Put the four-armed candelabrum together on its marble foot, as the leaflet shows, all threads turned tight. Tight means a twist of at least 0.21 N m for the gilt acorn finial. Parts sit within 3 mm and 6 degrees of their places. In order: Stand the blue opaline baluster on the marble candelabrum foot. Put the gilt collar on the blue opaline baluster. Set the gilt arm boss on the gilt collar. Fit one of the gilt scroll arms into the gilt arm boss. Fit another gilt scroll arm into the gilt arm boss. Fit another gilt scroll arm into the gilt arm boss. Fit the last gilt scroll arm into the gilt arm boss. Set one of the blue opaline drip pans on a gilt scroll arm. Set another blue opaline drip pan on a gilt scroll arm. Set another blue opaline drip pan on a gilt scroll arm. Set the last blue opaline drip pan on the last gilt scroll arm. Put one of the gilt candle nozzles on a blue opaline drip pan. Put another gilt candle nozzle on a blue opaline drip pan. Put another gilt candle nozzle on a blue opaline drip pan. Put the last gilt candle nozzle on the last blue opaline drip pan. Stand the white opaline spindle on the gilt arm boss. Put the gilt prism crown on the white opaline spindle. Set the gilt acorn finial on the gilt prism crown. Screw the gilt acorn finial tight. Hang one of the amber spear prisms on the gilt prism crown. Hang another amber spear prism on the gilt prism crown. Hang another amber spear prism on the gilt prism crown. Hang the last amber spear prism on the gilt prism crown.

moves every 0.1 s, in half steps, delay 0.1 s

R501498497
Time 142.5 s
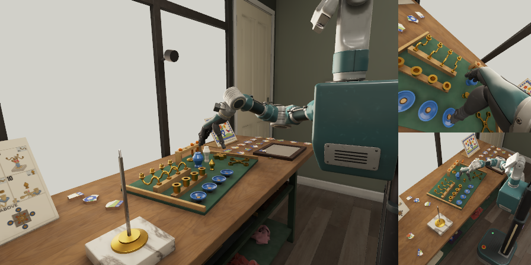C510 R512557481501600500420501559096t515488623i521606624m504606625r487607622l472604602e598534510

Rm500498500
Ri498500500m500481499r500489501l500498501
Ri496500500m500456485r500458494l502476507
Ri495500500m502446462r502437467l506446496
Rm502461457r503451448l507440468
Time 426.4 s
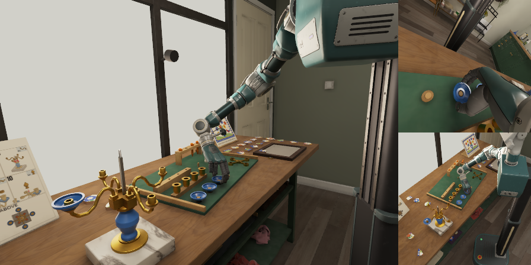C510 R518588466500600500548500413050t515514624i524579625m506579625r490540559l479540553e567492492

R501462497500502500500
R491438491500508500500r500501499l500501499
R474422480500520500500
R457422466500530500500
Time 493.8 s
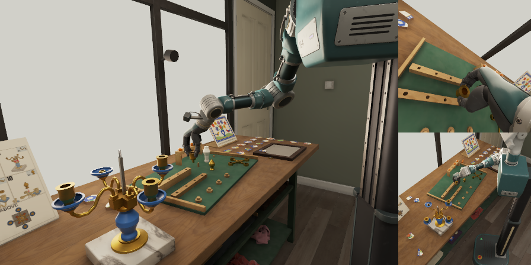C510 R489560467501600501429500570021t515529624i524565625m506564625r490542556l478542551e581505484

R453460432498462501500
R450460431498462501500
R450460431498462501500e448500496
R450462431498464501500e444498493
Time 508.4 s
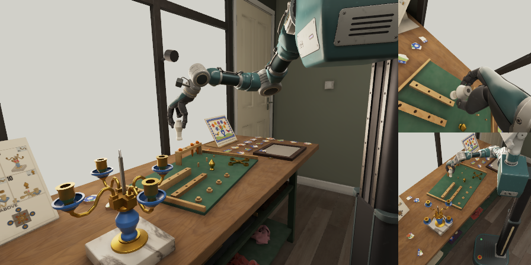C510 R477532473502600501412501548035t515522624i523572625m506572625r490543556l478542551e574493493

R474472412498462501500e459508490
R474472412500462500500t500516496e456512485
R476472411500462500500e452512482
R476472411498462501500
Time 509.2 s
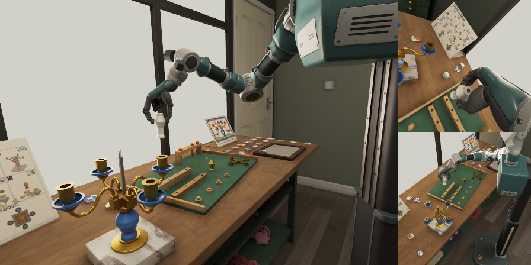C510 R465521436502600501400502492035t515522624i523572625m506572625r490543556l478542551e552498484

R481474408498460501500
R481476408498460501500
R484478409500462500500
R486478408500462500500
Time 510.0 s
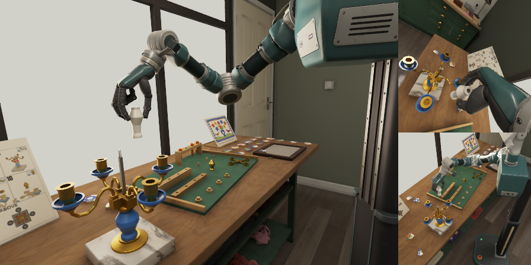C510 R456512397502600501421502439035t515522624i523572625m506572625r490543556l478542551e526497465

R489488393498470501500
R494496402498480501500
R498504422501490502500
R499504451
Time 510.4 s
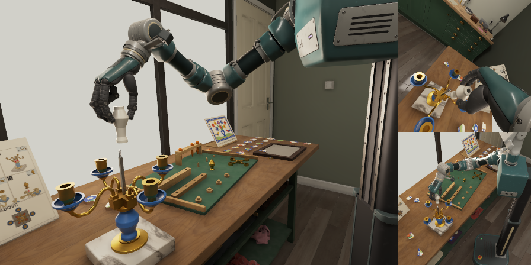C510 R454512376501600502432502427035t515522624i523572625m506572625r490543556l478542551e516496452

R500502479498500501500
R502500495
hold
hold
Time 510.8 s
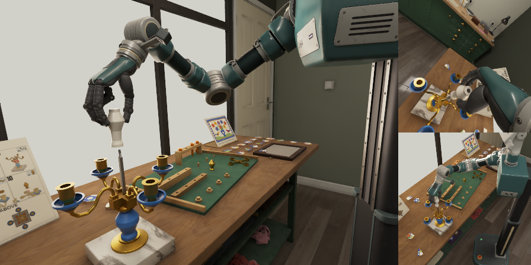C510 R453512374501600501432501426035t515522624i523572625m506572625r490543556l478542551e515496450

hold
hold
R503500496
hold
R503500496
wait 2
R504504498504500498500
R505512497507500496500
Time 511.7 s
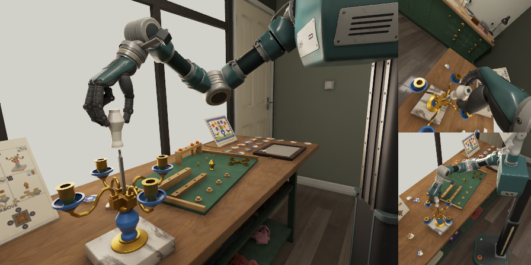C510 R454512374501600501432501427035t515522624i523572625m506572625r490543556l478542551e515496450

R505518497
R503520496
R502524499
R502524499
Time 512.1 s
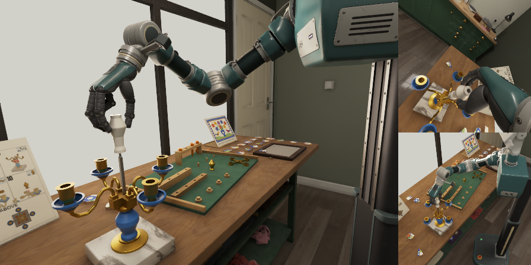C510 R454517374503600504432504427035t515522624i523572625m506572625r490543556l478542551e516498450

R503524496
R503522496
R501512497
hold
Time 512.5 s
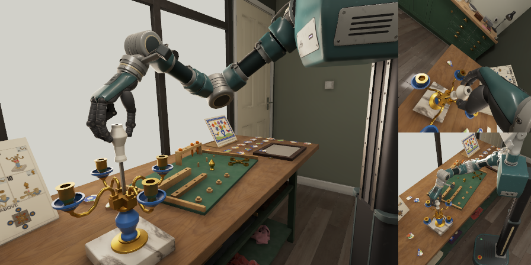C510 R454522374503600504432505427035t515522624i523572625m506572625r490543556l478542551e518499450

hold
R503498496
R503504496
R503526496
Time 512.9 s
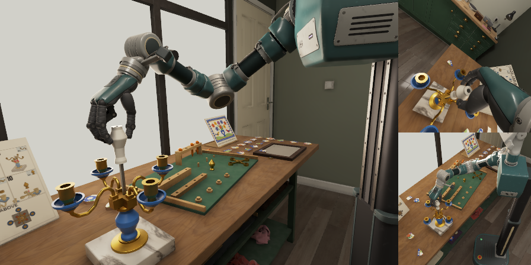C510 R454522374503600504432504427035t515522624i523572625m506572625r490543556l478542551e518500450

R502550499
R502566499
R501570497
R503556496
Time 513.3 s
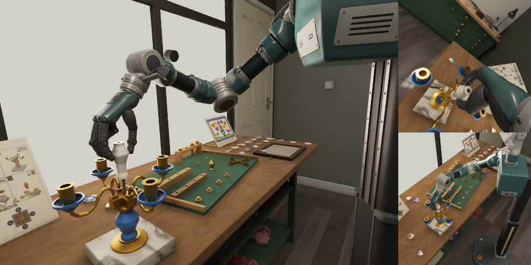C510 R454535374503600504432505427035t515522624i523572625m506572625r490543556l478542551e522504449

R503536496
R502524499
R504520498
R504510498
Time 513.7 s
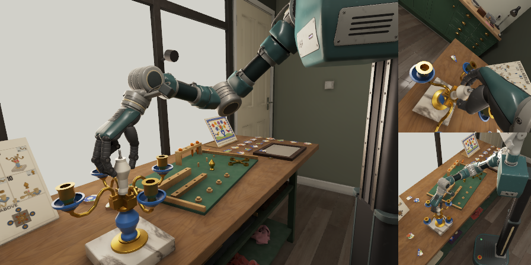C510 R454542374503600504432505427035t514522624i523572625m506572625r490543556l478542551e524507449

hold
R501500497
hold
Rt501512497i500495499m500495499
Rt500504500i500498500m500498500
Rt500499500i500501500m500501500
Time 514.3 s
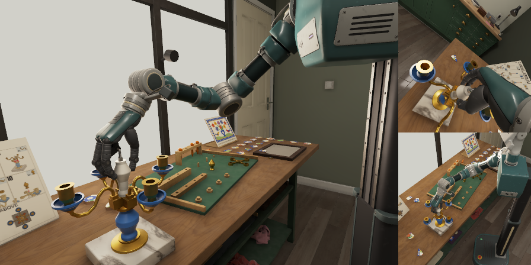C510 R454542374503600504432504427035t514522624i524572625m506572625r490543556l478542551e524507449

Rt500499500m500501500
Rt500499500i500502500m500502500
Rt500498500i500503500m500502500
Rt500494500i500506500m500505500r500499501l500499501
Rt500492500i500507500m500506500r500499502
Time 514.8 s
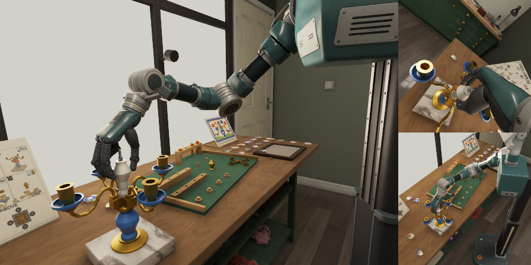C510 R454542374503600504432504427041t514519624i524575625m506575625r490543556l478542551e524507449

Rr500498506l501498505
Rt501497500r500499504l501499504
hold
Rr500498503l501499503
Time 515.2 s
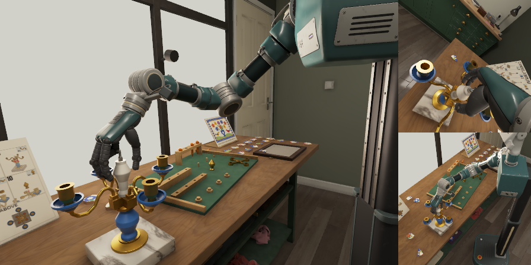C510 R454542374503600504432504427054t515512624i524581625m506581625r490541561l479540555e524507449

Rm500501500r500498503
Rr500499503
Rl500500502
Rr500501501
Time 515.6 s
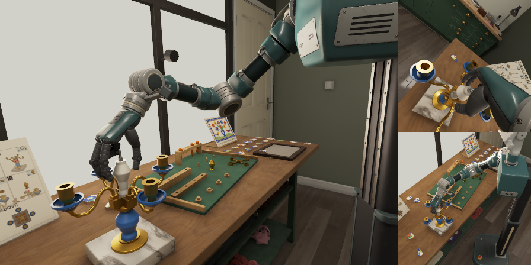C510 R454542374503600504432504427054t515512624i524581625m506581625r490540565l479539559e524507449

Rr500501501
R503496496r500501501
R503474496
R502446499
R499422507500504500500
R498410517500508500500
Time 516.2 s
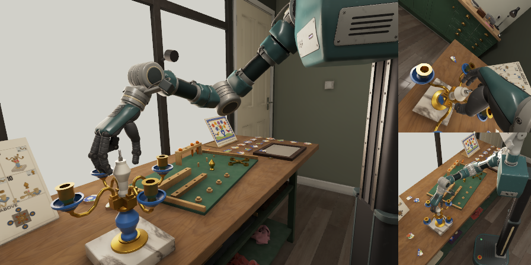C510 R454535374503600504432504427054t515512624i524581625m506581625r490540566l479539559e521504450

R496408536502514499500
R492412558502522499500
R492430579500530500500
R495450590500536500500
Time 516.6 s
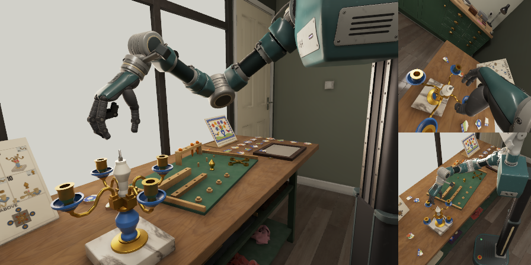C510 R452516384503600504423504436054t515512624i524581625m506581625r490540566l479539559e520497457

R498470596500538500500
R502482598500538500500e531488556
R506494598500538500500
R511502598502538499500
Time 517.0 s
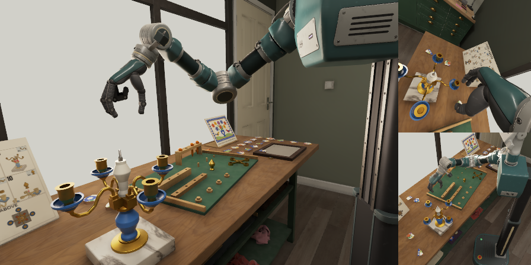C510 R452510406503600502408504461054t515512624i524581625m506581625r490540566l479539559e527495469

R515512598502538499500
R517516597501538502500
R522522597501540502500
R524526593500538500500
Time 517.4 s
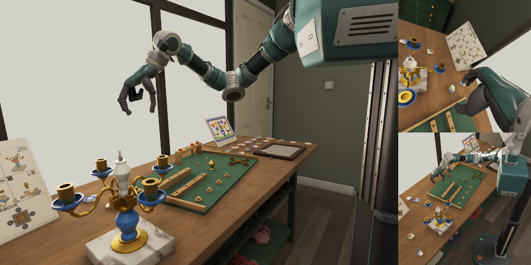C510 R456513428503600501401504489054t515512624i524581625m506581625r490540566l479539559e539496479

R529530591502538499500
R531532590503538501500
R535534588503538501500
R538536586500538500500
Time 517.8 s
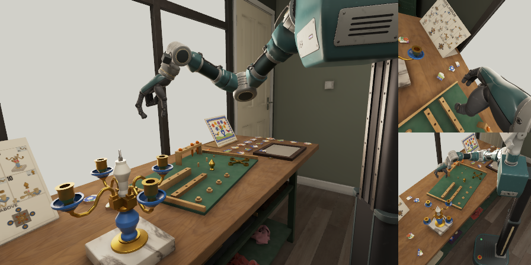C510 R462519448503600501402503517054t515512624i524581625m506581625r490540566l479539559e553496486

R542538584500540500500e566488531
R544540583501540502500
R548542579503538501500
R550542578502538499500
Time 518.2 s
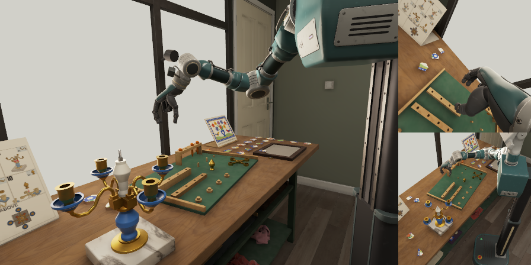C510 R471528467503600500411502545054t515512624i524581625m506581625r490540566l479539559e568494491

R553542576500538500500
R556542572500538500500
R560542570503538501500
R561544569503538501500
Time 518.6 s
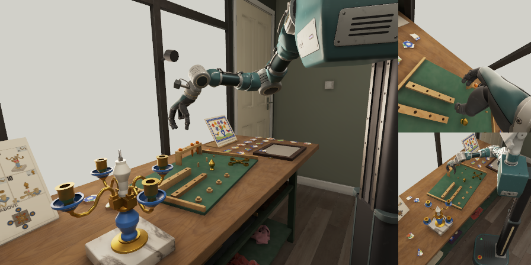C510 R483537483502600499427502569054t515512624i524581625m506581625r490540566l479539559e580490495

R562544567502538499500e545472513
R566544565500540500500
R568544561500540500500
R570544560502538499500
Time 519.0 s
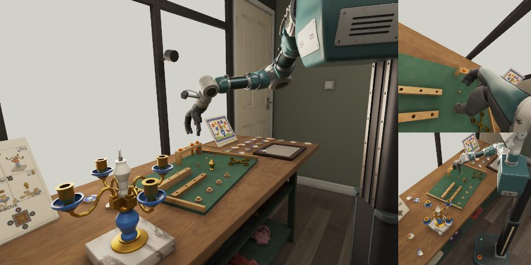C510 R497547498502600499450502587054t515512624i524581625m506581625r490540566l479539559e590484497

R573542557502538499500
R576544555502538499500
R576544550502538499500
R578544549503540501500e525484500
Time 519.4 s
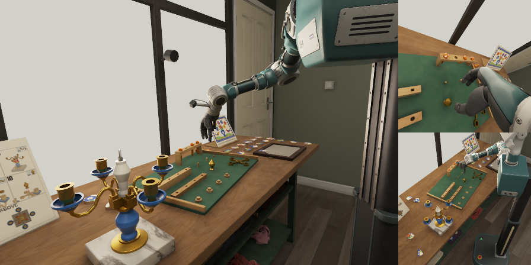C510 R513557510502600499477501597054t515512624i524581625m506581625r490540566l479539559e597481497

R581544546501540502500
R581544543500538500500
R585546541501536497500
R588550538502534499500
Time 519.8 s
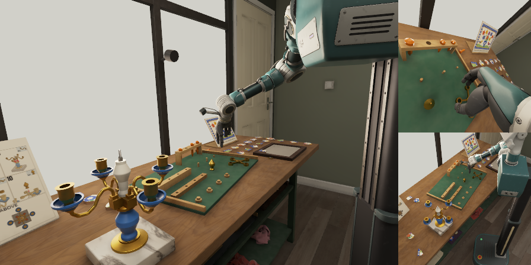C510 R530567521501600499506501600054t515512624i524581625m506581625r490540566l479539559e603479496

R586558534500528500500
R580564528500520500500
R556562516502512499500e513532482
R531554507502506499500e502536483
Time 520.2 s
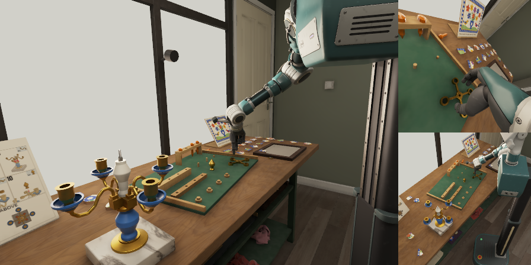C510 R548580528501600499524501597054t515512624i524581625m506581625r490540566l479539559e608483492

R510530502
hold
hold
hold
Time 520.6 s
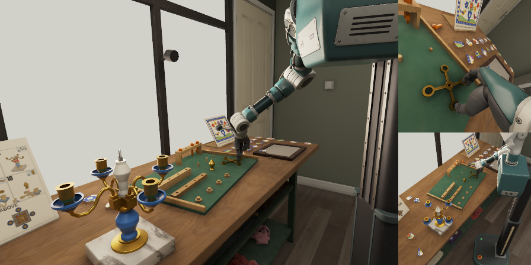C510 R550585528501600500526500597054t515512624i524581625m506581625r490540566l479539559e608486491

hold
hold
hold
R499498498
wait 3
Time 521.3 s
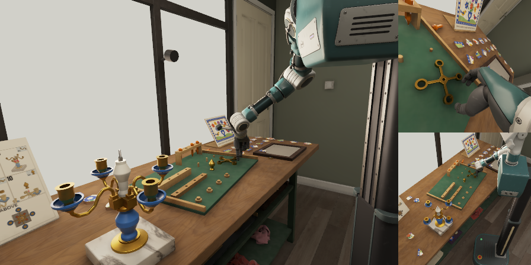C510 R550585528501600500526500597054t515512624i524581625m506581625r490540566l479539559e608486491

R487486505t500505500i500495500m500495500
R469476514
R448482525500498500500t500501500i500499500m501500500
R438496528t500510499i499496500m500496499r500500499l500501499
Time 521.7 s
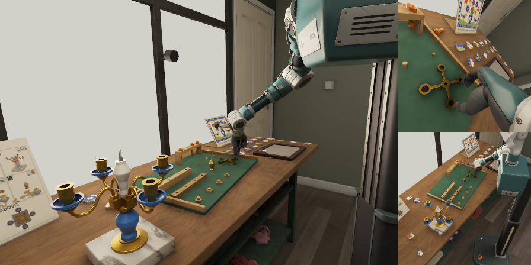C510 R544582532501600500525500597047t515516624i524577625m506578625r490540566l479539559e604487492

R449512522500498500500t500501500i500499500m500499500r500500501l500501500
R470520511t500507499i500496499m500496499r499500500
R488514504t500497500i500501500m500501501r500500501l500500501
hold
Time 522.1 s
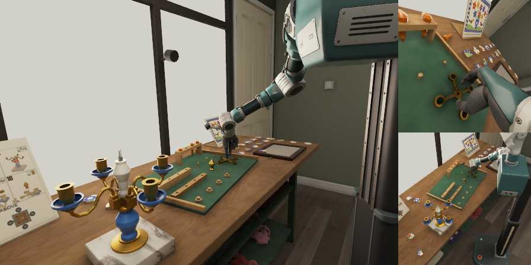C510 R536585535501600499524500597039t515521624i524574625m506575625r490540566l479540559e598494490

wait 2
R501498497
hold
R501504497
R502516499
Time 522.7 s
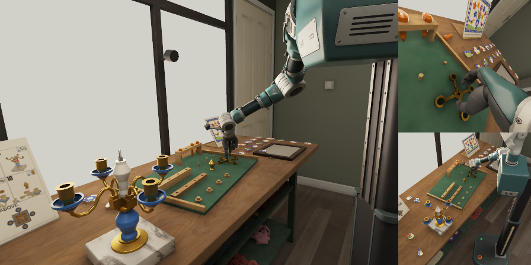C510 R536585536501600500524500597044t515518624i523576625m506577626r490540566l478539560e598495489

R504524498
R501524497
R500518496
hold
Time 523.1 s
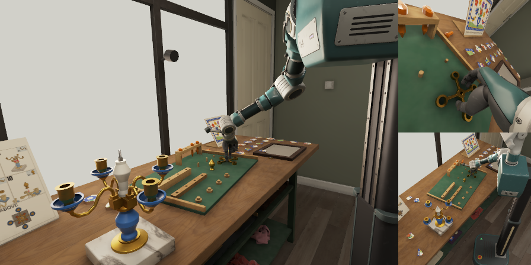C510 R536590536501600499524500597044t515518624i523576625m506577626r490540566l478539560e596498487

hold
hold
Rt500505500i500495500m500494500
Rt500511500i500489500m500488500
Rt500511500i500488500m500487499
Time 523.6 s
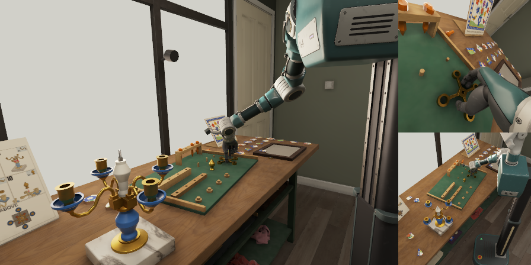C510 R536591535501600500524500597038t515520624i523573625m506573626r490540566l478539560e596498487

Rt500510500i500493500m500494499
Rt500500499i500501499m500500499r500500499
Rt501506498i500499499m500498499r500500497l500500498
Rt501512496i499495498m500495497l501500497
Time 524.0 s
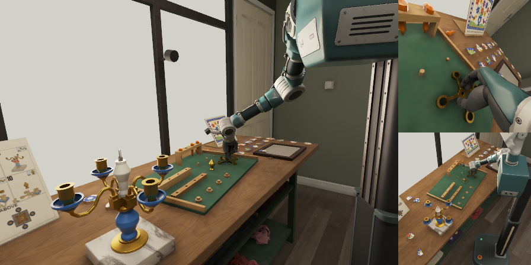C510 R536591535501600500524500597026t515527624i523567625m506567625r490540565l478539559e596498487

Rr500500497
Rt501513497i499492498m499492498r500500497l501501497
Rr500500497
Rr500500497l500500498
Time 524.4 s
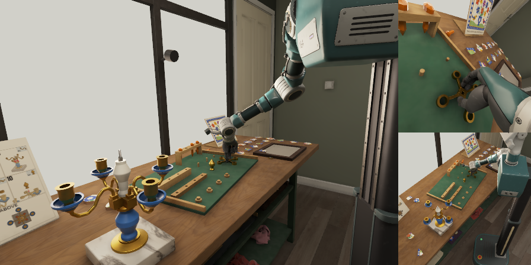C510 R536591535501600500524500597023t515528624i523566625m506565625r490540561l479540555e596498487

Rm500494498r500500497l500500498
hold
R501486497i500494499r500501498l500501498
R501462497
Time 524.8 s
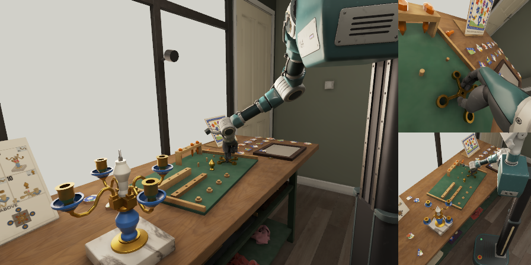C510 R536590535501600499524500597023t515528624i523566625m507565625r491540558l479541553e597498488

R491438496500498500500e509458525
R471420488500492500500r499501499l500501498
R449416477500484500500
R431424464500474500500
